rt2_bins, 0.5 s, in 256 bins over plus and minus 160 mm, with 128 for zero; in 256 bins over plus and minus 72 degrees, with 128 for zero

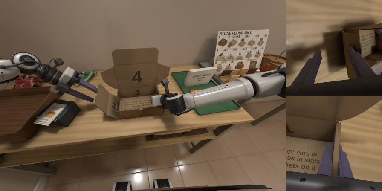R 560 -113 23, 77 8 -64, 10 -100 0, 9. L 513 232 90, 13 -58 -80, 8 -80 59, 66. Base. Head -3 46. Camera 150 -4 458, 69 -4 -72, -5 -100 0

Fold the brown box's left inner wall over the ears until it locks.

0 128 128 128 128 128 128 255 131 86 113 99 111 148 124 128 128 128 128 128
